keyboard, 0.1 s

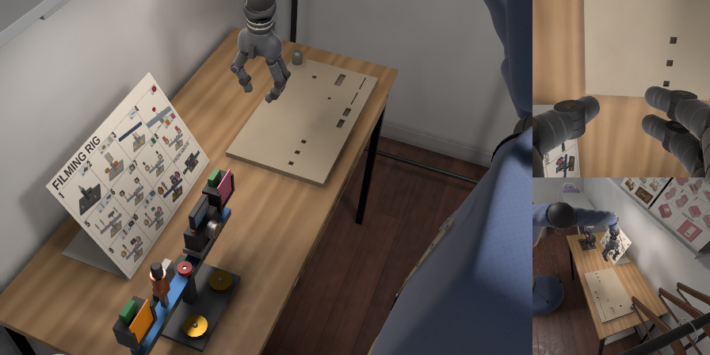R -14 935 1176, 0 100 -2, 91 -1 -42, 42, tips 0 -33 177, 15 32 178, -15 32 178. Base. Camera 1156, 0 73 68, 100 0 0

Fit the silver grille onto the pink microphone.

> d7 f4 w22 x1
